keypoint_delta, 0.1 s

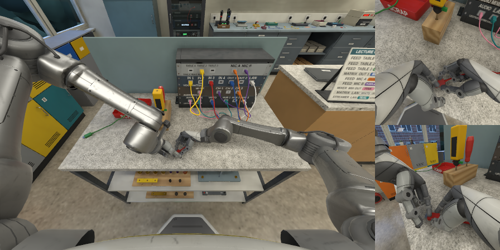R -42 535 312, -51 77 -39, -61 0 79, 5, tips 16 36 134, 17 67 135, 7 48 69, -11 45 61. L -50 512 284, 68 73 -10, 51 -56 -66, 17, tips 15 -27 134, 16 -74 136, 7 -47 80, -11 -43 71. Base. Head 0 48. Camera 1411, 0 74 67, 100 0 0

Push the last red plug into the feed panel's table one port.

R500503500497500506503500498t503526490i504478492m500501499r500501499 L496494500503497497499502503t500501500i499494501m500500500r500500500 B500500500 E500499
